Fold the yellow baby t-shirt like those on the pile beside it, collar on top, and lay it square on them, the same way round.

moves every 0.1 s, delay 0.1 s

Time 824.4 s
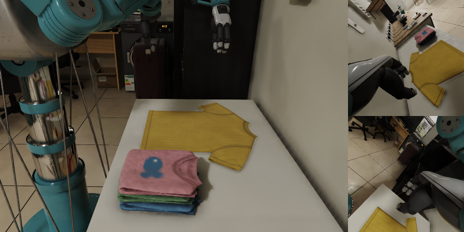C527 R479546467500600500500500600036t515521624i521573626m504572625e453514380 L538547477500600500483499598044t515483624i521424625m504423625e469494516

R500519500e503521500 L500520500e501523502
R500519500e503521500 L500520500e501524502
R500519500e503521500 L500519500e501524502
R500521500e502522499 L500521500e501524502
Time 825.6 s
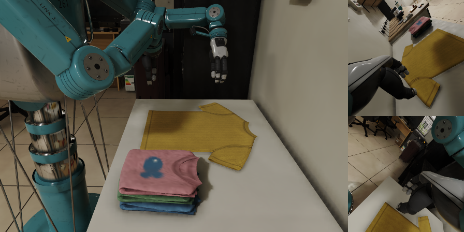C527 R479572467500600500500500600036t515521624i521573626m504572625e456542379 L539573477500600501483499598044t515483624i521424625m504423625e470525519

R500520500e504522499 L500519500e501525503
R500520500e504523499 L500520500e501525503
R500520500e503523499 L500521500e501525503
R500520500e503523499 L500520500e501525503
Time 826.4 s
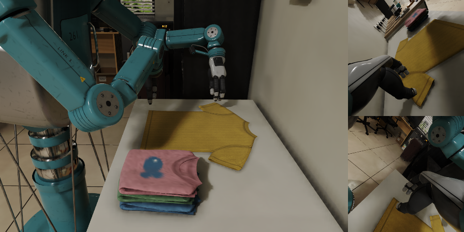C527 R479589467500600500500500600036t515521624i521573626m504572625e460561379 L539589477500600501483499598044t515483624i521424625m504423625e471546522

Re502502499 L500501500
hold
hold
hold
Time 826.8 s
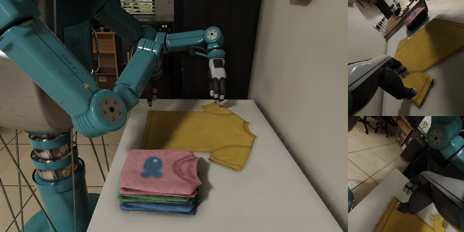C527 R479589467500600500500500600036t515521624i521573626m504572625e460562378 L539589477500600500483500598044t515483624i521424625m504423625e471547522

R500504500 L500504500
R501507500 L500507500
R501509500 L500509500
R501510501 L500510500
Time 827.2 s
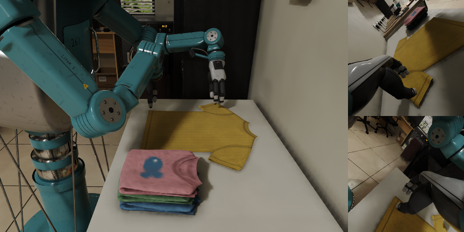C527 R480592467500600500500500600036t515521624i521573626m504572625e460562378 L539592477500600500483500598044t515483624i521424625m504423625e471547522

R501511501 L499511500499500499500
R501511500 L499511500
R501509500 L500509500
R500508500 L501507500
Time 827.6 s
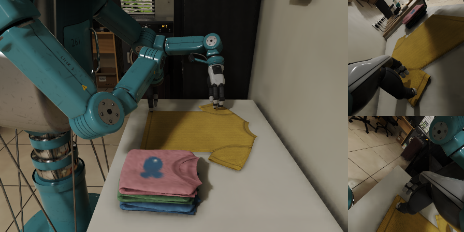C527 R480596468500600500500500600036t515521624i521573626m504572625e459563378 L538596477501600499483501598044t515483624i521424625m504423625e470549521

R500505500
L500502500
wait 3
R500501500 L500501500
R500503500 L500502500
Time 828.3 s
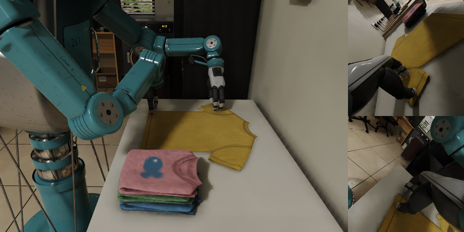C527 R480597468500600500500500600036t515521624i521573626m504572625e458563378 L539597477501600500483501598044t515483624i521424625m504423625e470549521

R500504500 L500503500
R500504500 L500504500
R500504500 L500504500
R500504500 L500504500
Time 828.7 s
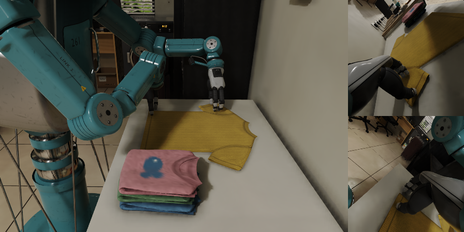C527 R480599468500600500500500600036t515521624i521573626m504572625e458563378 L539598477501600499483501598044t515483624i521424625m504423625e469549520

R500504500 L500504500
L500504500
Lt500499500
hold
Lt499498500
Li500499500
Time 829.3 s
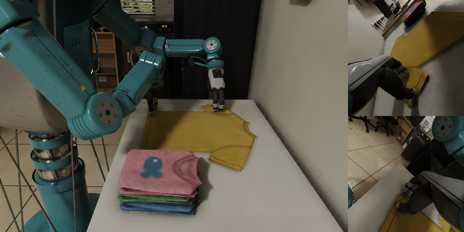C527 R480599468500600500500500600036t515521625i521573626m504572625e458563378 L539599477501600500483501598044t515483624i521424625m504424625e470549520

hold
Rt501501501
hold
Lt500498500
Rt500504500i500496500m500497500 Lt500496500i500502500m500502500
R501504498t500507500i500494500m500495500 L500504500t500495500i500505500m500505500
R501503497i500494499 L500504498t500495500
R500503496t500507499i500493499m500495500 L500504498t500495500i500504500m500505500
R500503497t500507499i500494500m500495500 L500504498i500504500m500505500
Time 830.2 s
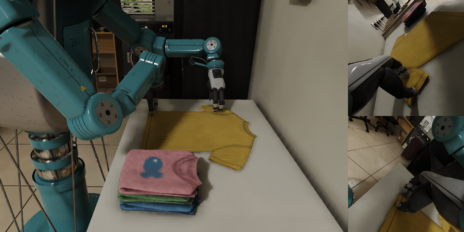C527 R480599467500600500500500600027t515525625i521567625m504568625e458563377 L539599476501600500483501598037t515480624i521428625m504428625e470549520

R500503497i500496500m500495500 L500504497t500495500i500504500
R501503497i500496500m500495500 L500503497i500504500m500505500
R500503496t500503500i500495500m500495500 L500504498t501495500i500504500m500505500
R500503496t500503500m500495500 L500504497t501495500i500504500
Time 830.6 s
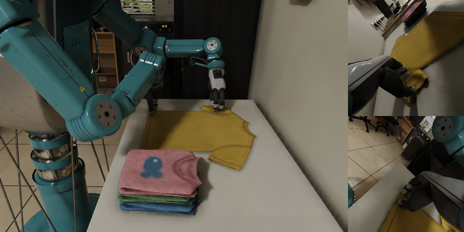C527 R480599466500600500500500600015t515531624i521561625m504562625e458563376 L539599475501600500483500598029t514477625i521433625m504433625e470549519

R500503497t500503500i500495500m500495500 L500503497t501495500i500504500m500505500
R501503497t500502501i500495500m500495500 L500504497t501495500i500504500m500505500
R500503496t500502501i500495500m500495500 L500504497t500494500i500504500
R500504496t500503501i500494500m500495500 L500504497t500494500i500504500m500505500
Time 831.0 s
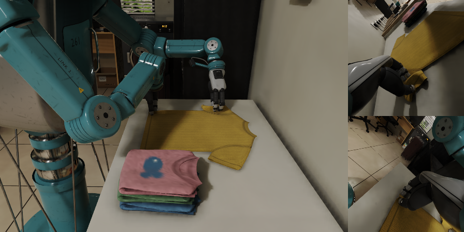C527 R480599465500600500500500600005t515535624i521556626m504556626e458563375 L539599474501600500483500598019t515473625i521438625m504439625e471549518

Rt500504500i500494499m500494499 L500504497t500494500i500504500m500505500
Rt500504500i500493498m500494499 L500503497t500494500i500504500m500505500
R500504498t500505500m500494499 L500504497t501494500i500504500m500505500
Rt500502499i499497499m500499499 L500504497t501494499i500504500m500505500
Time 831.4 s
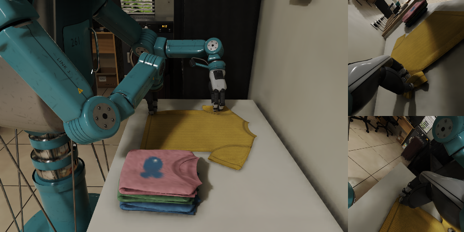C527 R480599464500600500500500600000t515538625i522552626m504552626e457563374 L539599473501600500483500598008t514466625i521443625m504444625e471549517

Rt502513495i498490496m500495497 Lt501494499i500504500m500505500
R501504499t503523490i497483493m501491495 Lt500494500i500504501m500505500
Rt504530486i497478490m501488494 Li500504500m500505500
Lt500499499i500506499m500505499
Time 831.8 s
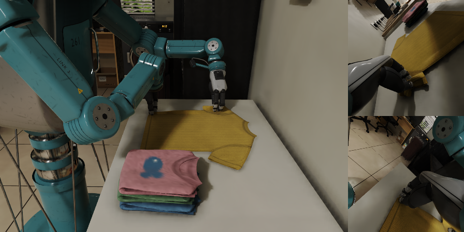C527 R480599464500600500500500600000t514540624i524549625m504551625e457563374 L540599472501600499483501598000t515463625i521447626m504449626e471549517

Ri495484492 Lt501491497i500506498m500504498
L500504501t502480493i499513495m500507496
Ri497484492 Lt503469487i498518491m501510494
Lt504467485i497520490
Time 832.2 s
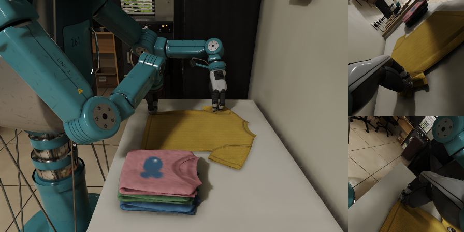C527 R480599464500600500500500600000t513541624i521546624m504551625e457564374 L540599472501600499483501598000t515463625i522449626m504451626e471549517

Lm501510494
hold
L499503501
R500501499 L499500500
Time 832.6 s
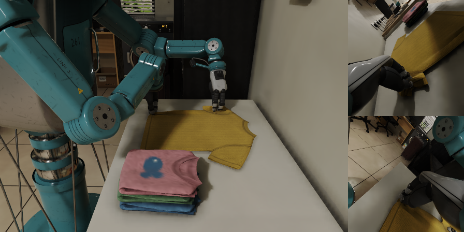C527 R480599464500600500500500600000t513541624i521546624m504551625e457564374 L540599472501600499483501598000t515462625i522449626m504451625e471549517

R500499498 L499496499500501501500
R500497498 L500492498
R500495498 L500489497501500501500
R500494498501500500500 L499489496
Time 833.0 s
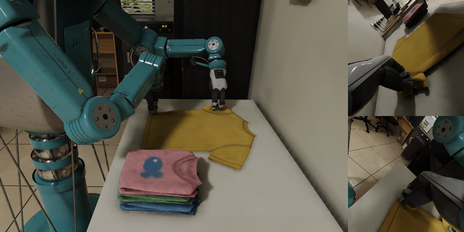C527 R480598463500600500500500600000t513541624i521546624m504551626e458563374 L539596471500600500483500599000t515462625i522449626m504451625e472548517

R501493498502500500500 L499489495
R500493497503500500500 L500489495
R500494496504500500500 L500490494
R500495496504500501500 L500491494
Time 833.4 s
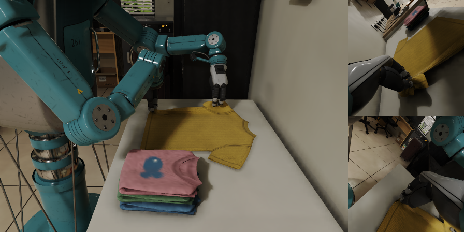C527 R480595462500600503500497600000t513541624i521546624m504551626e457563371 L539591469499600501483499599000t515462625i522449626m504451625e472548517

R500496497 L500493495
R500498499501500500500
hold
hold
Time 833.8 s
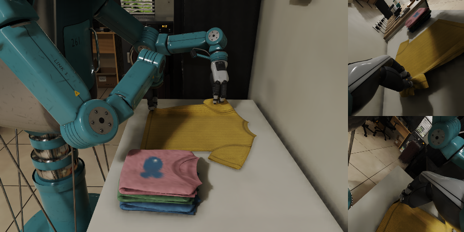C527 R480593461500600507500493600000t513541624i521546624m504551626e457564370 L539589468499600501483499599000t515462625i522449626m504451625e473547517

R500500498501500500500 L500497496
R500499496503500500500 L500495493499501500500
R500498495504500500500 L500493491499502500500
R500497494503500500500 L500493490500502500500
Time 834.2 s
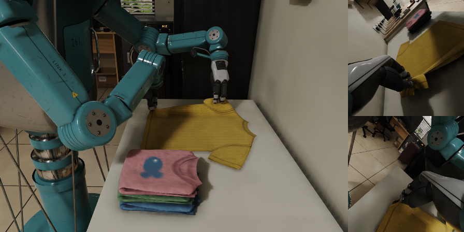C527 R480593460500599510500490599000t513541624i521546624m504551626e456564368 L539587465499600500485500599000t515462625i522449626m504451625e474547516

R500497494504500500500 L500493488500502499500
R500498493505500500500 L500494487
R500499492504500500500 L499495486500502500500
R500498492504500500500 L499495485500503500500
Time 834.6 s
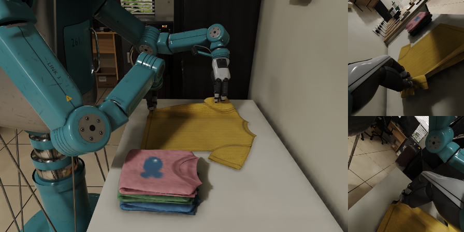C527 R480592457500599516500484599000t513541624i521546624m504551626e454565363 L539584460500600500487500599000t515462625i522449626m504451625e475546513

R500499491505500500500 L500497484500503500500
R500500491506500500500 L500499483500502500500
R500501491506500500500 L500502482500502500500
R500502491506500500500 L500505482500503500500
